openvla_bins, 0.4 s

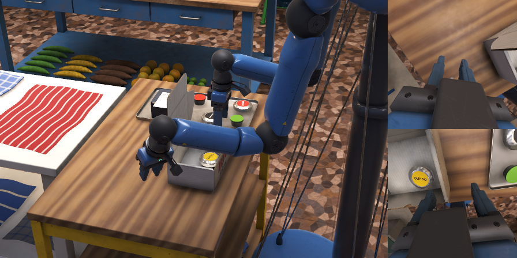R 93 -31 2061, -1 86 51, 27 -49 83, 73. L -132 130 1772, -22 58 78, 84 -29 45, 32. Base. Camera 1184, -1 -85 -53

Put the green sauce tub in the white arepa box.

156 104 191 128 127 126 198 128 128 128 128 128 128 87 128 128 128
